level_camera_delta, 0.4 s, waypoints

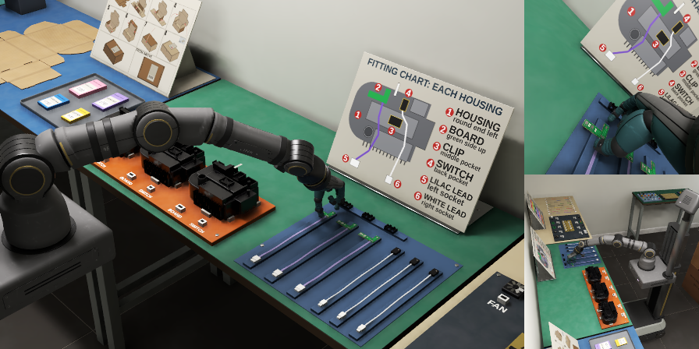R 147 1056 1469, 0 100 0, 80 0 59, 21, tips 13 15 104, 13 63 105, 5 36 62. Base. Camera 1079, -1 55 84, 100 1 0

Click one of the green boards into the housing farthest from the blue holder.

R500505501500500500498t500501500i500497500m500500499 B500500500
